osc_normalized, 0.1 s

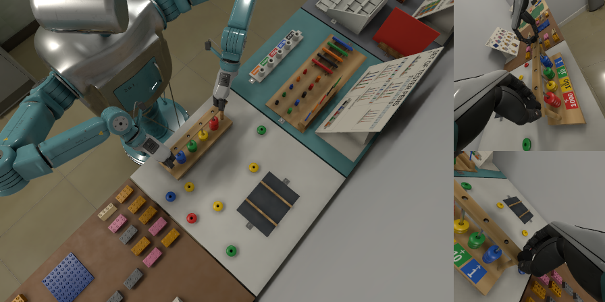R 450 -145 999, -1 -1 -100, 99 12 -1, 21, tips 14 28 124, 21 64 125, 4 62 125. L 448 138 1000, 0 1 -100, -46 89 1, 21, tips 16 -28 125, 21 -63 126, 4 -63 125. Base. Camera 772 -205 1882, -20 23 -95, 75 67 1

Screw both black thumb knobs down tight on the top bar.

[0.003, -0.001, 0.000, 0.001, -0.001, -0.290, 0.88, 0.000, 0.000, 0.000, 0.000, 0.000, 0.000, 0.000, 0.000, 0.000, -0.006, -0.002, -0.001, -0.003, 0.001, -0.273, 0.88, 0.000, 0.000, 0.000, 0.000, 0.000, 0.000, 0.000, 0.000, 0.000, 0.000, 0.000, 0.000]
